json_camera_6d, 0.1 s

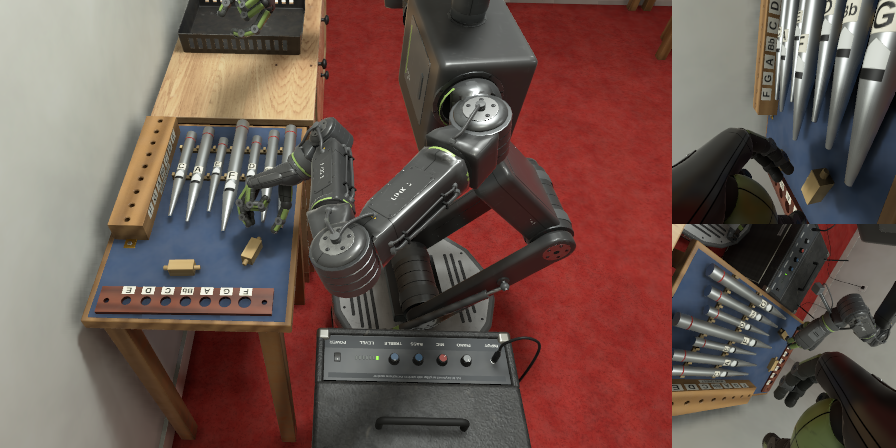R -214 -413 1096, -79 59 17, 59 80 -2, 35, tips 15 22 124, 24 72 125, 6 72 125, -10 40 66, -21 39 59. L -147 -1 1075, -22 95 22, 94 27 -20, 37, tips 15 -21 124, 24 -73 125, 7 -73 125, -10 -40 66, -21 -39 60. Base. Camera 1717, 1 -62 -79
{"right": {"position": [-0.214, -0.413, 1.096], "rotation": [0.148, -0.080, 0.986, 0.594, 0.804, -0.024], "gripper": 0.035, "thumb": [0.015, 0.022, 0.124], "index": [0.024, 0.072, 0.125], "middle": [0.006, 0.072, 0.125], "ring": [-0.010, 0.040, 0.066], "little": [-0.021, 0.039, 0.059]}, "left": {"position": [-0.147, -0.001, 1.075], "rotation": [0.248, -0.162, 0.955, 0.943, 0.267, -0.199], "gripper": 0.037, "thumb": [0.015, -0.021, 0.124], "index": [0.024, -0.073, 0.125], "middle": [0.007, -0.073, 0.125], "ring": [-0.010, -0.040, 0.066], "little": [-0.021, -0.039, 0.060]}, "base": [0.000, 0.000, 0.000]}

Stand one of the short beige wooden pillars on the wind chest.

{"right": {"position": [-0.214, -0.413, 1.096], "rotation": [0.148, -0.080, 0.986, 0.594, 0.804, -0.024], "gripper": 0.035, "thumb": [0.015, 0.022, 0.124], "index": [0.024, 0.072, 0.125], "middle": [0.006, 0.072, 0.125], "ring": [-0.010, 0.041, 0.066], "little": [-0.021, 0.039, 0.059]}, "left": {"position": [-0.151, 0.008, 1.088], "rotation": [0.247, -0.164, 0.955, 0.942, 0.272, -0.197], "gripper": 0.037, "thumb": [0.015, -0.020, 0.124], "index": [0.024, -0.072, 0.125], "middle": [0.007, -0.073, 0.125], "ring": [-0.010, -0.040, 0.065], "little": [-0.021, -0.039, 0.060]}, "base": [0.000, 0.000, 0.000]}
